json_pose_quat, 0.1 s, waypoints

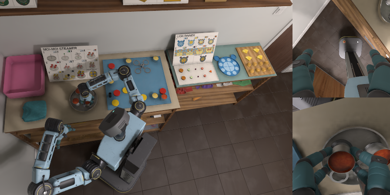R 465 -148 83, 0 0 -100, 84 54 0, 33, tips 18 -25 131, 19 25 131, -19 26 131, -19 -25 131. L 328 179 348, 0 0 -100, 0 -100 0, 112, tips 19 66 131, 19 -66 131, -19 -66 131, -19 66 131. Base. Camera -116 271 1607, 13 -43 -89, -83 -54 14
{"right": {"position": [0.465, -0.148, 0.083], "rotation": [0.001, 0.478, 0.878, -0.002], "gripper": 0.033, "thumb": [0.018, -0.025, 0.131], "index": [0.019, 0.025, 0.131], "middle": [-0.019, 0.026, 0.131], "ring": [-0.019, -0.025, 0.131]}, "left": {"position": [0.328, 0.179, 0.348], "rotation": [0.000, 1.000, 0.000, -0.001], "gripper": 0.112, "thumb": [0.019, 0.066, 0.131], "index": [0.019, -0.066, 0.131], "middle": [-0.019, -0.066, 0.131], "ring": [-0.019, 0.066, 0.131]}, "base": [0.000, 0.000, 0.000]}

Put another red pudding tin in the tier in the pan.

{"right": {"position": [0.465, -0.147, 0.081], "rotation": [-0.001, 0.474, 0.881, 0.000], "gripper": 0.019, "thumb": [0.018, -0.011, 0.127], "index": [0.021, 0.003, 0.123], "middle": [-0.017, 0.002, 0.122], "ring": [-0.017, -0.002, 0.123]}, "base": [0.000, 0.000, 0.001]}
